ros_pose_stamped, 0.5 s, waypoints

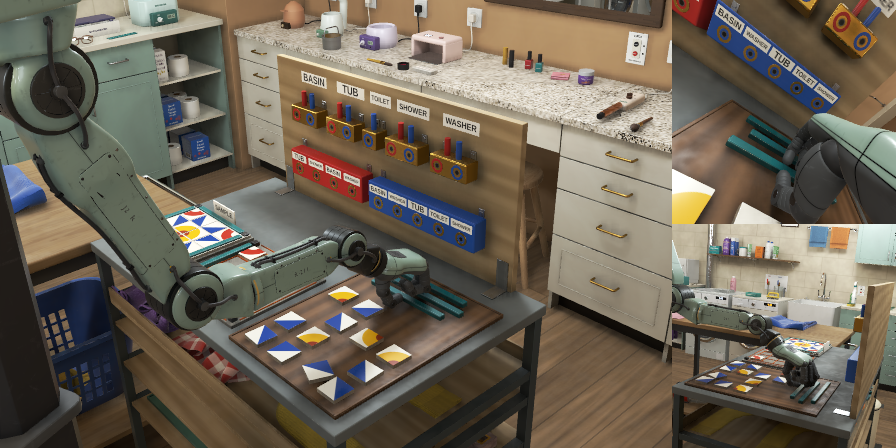R 708 -221 8, 21 -8 -98, 87 -44 22, 2, tips 22 41 128, 24 71 130, 8 52 86, -13 49 76. Base. Camera -563 -786 893, 78 44 -45, 48 -88 -4
pose: {position: {x: 0.7081, y: -0.2211, z: 0.0084}, orientation: {x: 0.846, y: 0.522, z: 0.068, w: 0.088}}
gripper: {position: 0.0018}
thumb: {thumb_x: 0.0224, thumb_y: 0.0406, thumb_z: 0.1282}
index: {index_x: 0.0242, index_y: 0.0714, index_z: 0.1299}
middle: {middle_x: 0.0082, middle_y: 0.0515, middle_z: 0.0861}
ring: {ring_x: -0.0133, ring_y: 0.0485, ring_z: 0.0764}
base: {forward: 0.0000, left: 0.0000, turn_left: 0.000}

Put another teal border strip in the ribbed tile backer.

pose: {position: {x: 0.7080, y: -0.2211, z: 0.0162}, orientation: {x: 0.845, y: 0.524, z: 0.066, w: 0.085}}
gripper: {position: 0.0010}
thumb: {thumb_x: 0.0234, thumb_y: 0.0516, thumb_z: 0.1237}
index: {index_x: 0.0259, index_y: 0.0608, index_z: 0.1256}
middle: {middle_x: 0.0082, middle_y: 0.0519, middle_z: 0.0795}
ring: {ring_x: -0.0133, ring_y: 0.0491, ring_z: 0.0713}
base: {forward: 0.0000, left: 0.0000, turn_left: 0.001}
